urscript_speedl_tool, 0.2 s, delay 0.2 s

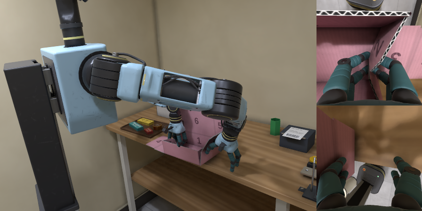R 212 553 927, -13 90 41, 69 38 -62, 105, tips 18 -59 132, 19 62 131, -19 62 131, -19 -60 131. L 42 593 1142, 0 100 -1, -68 1 73, 0, tips 17 8 129, 19 -4 129, -19 -3 129, -19 10 129. Base. Camera 1410, -3 31 95, 100 10 0

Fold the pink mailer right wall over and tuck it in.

speedl(in_tool([0.000, 0.000, 0.000, 0.00, 0.00, 0.00]), a=5) # right
rq_move(0) # right
set_thumb([0.002, -0.006, 0.000]) # right
set_index([0.000, 0.000, 0.000]) # right
set_middle([0.000, 0.000, 0.000]) # right
set_ring([0.000, -0.006, 0.000]) # right
speedl(in_tool([0.000, 0.000, 0.000, 0.00, 0.00, 0.00]), a=5) # left
rq_move(255) # left
set_thumb([0.000, 0.000, 0.000]) # left
set_index([0.000, 0.000, 0.000]) # left
set_middle([0.000, 0.000, 0.000]) # left
set_ring([0.000, 0.000, 0.000]) # left
set_base([0.000, 0.000, 0.00])
